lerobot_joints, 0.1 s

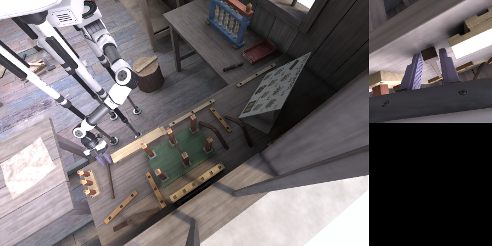R joints 61 82 111 93 -36 -73 -88, 133 -622 19, 23 -62 -75, 97 16 16, 28. Torso joints 666. Base. Camera 586 -932 956, 3 43 -90, 98 -19 -6
{"j1.pos": 61.5, "j2.pos": 81.5, "j3.pos": 111.5, "j4.pos": 93.0, "j5.pos": -36.3, "j6.pos": -73.3, "j7.pos": -88.4, "grip.pos": 26, "t1.pos": 665.7, "forward.pos": 0.0, "left.pos": 0.0, "turn_left.pos": 0.0}

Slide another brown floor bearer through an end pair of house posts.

{"j1.pos": 61.5, "j2.pos": 81.5, "j3.pos": 111.5, "j4.pos": 93.0, "j5.pos": -36.3, "j6.pos": -73.3, "j7.pos": -88.4, "grip.pos": 0, "t1.pos": 665.7, "forward.pos": -0.1, "left.pos": 0.1, "turn_left.pos": 0.0}
